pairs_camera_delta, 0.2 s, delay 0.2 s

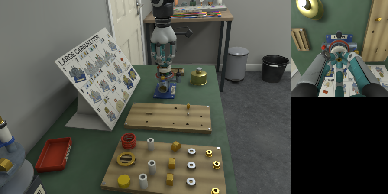R 79 -144 917, 7 86 51, -91 27 -32, 9, tips 0 -12 147, 11 -3 147, 6 10 147, -8 10 147, -13 -4 147. Base. Camera 492, -7 -85 -51

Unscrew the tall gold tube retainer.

position x=+0 y=-2 z=+0 rotation rx=-3.4 ry=-41.1 rz=-24.7 grip=-9 thumb thumb_x=+0 thumb_y=+13 thumb_z=-8 index index_x=-20 index_y=+5 index_z=-13 middle middle_x=-10 middle_y=-16 middle_z=-12 ring ring_x=+12 ring_y=-18 ring_z=-14 little little_x=+20 little_y=+6 little_z=-13 | base forward=+0 left=+0 turn_left=+0.0
